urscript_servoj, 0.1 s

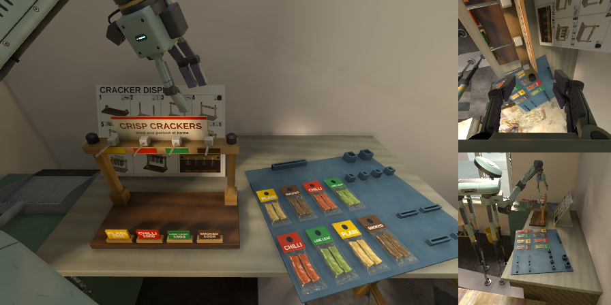R joints -52 118 48 89 50 105 -118, 628 -87 362, 12 -37 -92, 81 -50 30, 70. Torso joints 606. Base. Head -20 36. Camera 239 -29 491, 76 -28 -59, -34 -94 0
servoj([-0.9089, 2.0624, 0.8323, 1.5486, 0.8743, 1.8318, -2.0634])
rq_move(105)
set_torso([0.606])
set_base([0.000, 0.000, 0.0000])
set_head([-0.3492, 0.6284])

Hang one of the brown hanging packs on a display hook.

servoj([-0.9101, 2.0634, 0.8307, 1.5501, 0.8744, 1.8316, -2.0643])
set_base([-0.050, -0.027, -0.0003])
set_head([-0.3515, 0.6282])
